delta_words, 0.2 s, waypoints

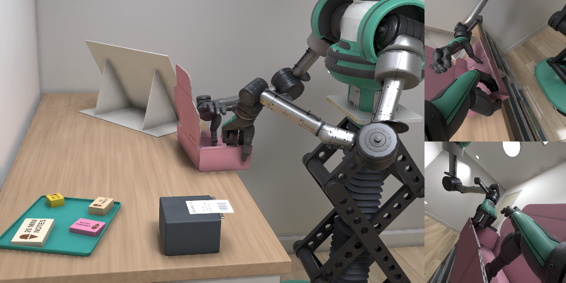R 41 472 1500, 12 57 -81, 8 -82 -57, 96, tips 13 -37 105, 21 130 107, 4 130 108, -13 131 104, -31 125 83. L 107 502 1399, 2 99 -10, 30 -10 -95, 24, tips 15 -31 123, 23 -70 125, 6 -71 125, -10 -41 62, -21 -40 57. Base. Camera 1403, 1 31 95, 100 -5 0

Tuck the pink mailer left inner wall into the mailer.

R right 1 down 12 near 2 tipnear 2 tipright 1t502494496i500500500m500500500r500500501l500499501 L left 1 near 3 tipnear 3 tipright 1 close 15t500499500i500503499m500505499r500500500l500500500 B500500500
